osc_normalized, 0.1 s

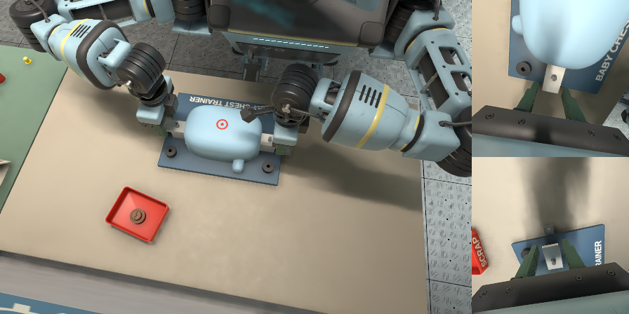R 354 -271 59, 1 -1 -100, -100 1 -1, 46. L 357 18 59, 0 0 -100, -100 1 0, 46. Base. Camera 692 -25 741, -37 -8 -92, -17 99 -2

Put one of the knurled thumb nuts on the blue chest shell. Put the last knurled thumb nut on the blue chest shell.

[0.021, 0.004, 0.047, 0.000, 0.000, 0.000, 0.17, 0.023, -0.007, 0.045, 0.000, 0.000, 0.000, 0.17, 0.000, 0.000, 0.000]
